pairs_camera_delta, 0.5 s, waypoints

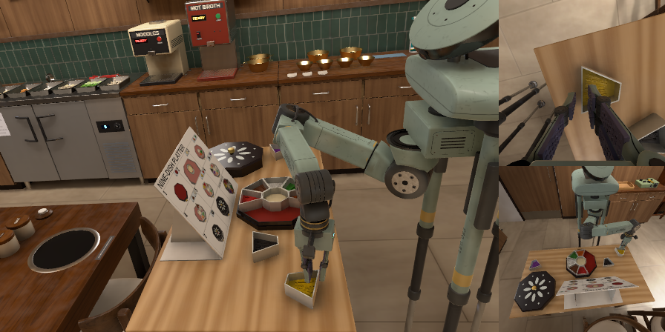R 161 260 886, 10 88 47, -94 -6 33, 20. Base. Camera 731, -10 -88 -46

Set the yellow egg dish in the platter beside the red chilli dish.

position x=+3 y=+28 z=+15 rotation rx=-0.1 ry=-0.4 rz=-0.3 | base forward=+0 left=+0 turn_left=+0.0
